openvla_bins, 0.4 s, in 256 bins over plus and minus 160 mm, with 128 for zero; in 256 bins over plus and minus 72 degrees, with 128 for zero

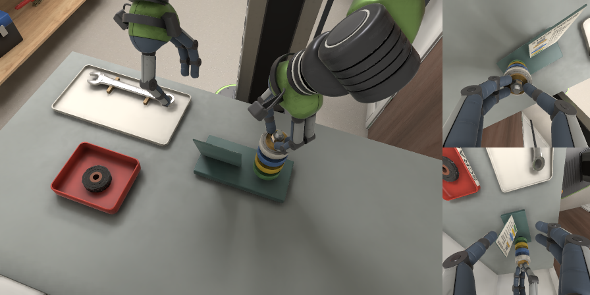R -80 -116 553, 21 63 75, 48 -73 49, 63, tips 0 -41 146, 12 40 146, -12 39 146. L 100 -22 532, -5 55 83, -54 -71 44, 19, tips 0 20 145, 12 -15 146, -12 -16 146. Base. Camera 596, 5 -53 -85

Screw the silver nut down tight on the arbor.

128 128 128 128 128 128 129 128 128 128 128 128 128 128 128 128 128 128 127 134 80 51 51 128 129 128 128 126 128 128 127 128 128 128 128
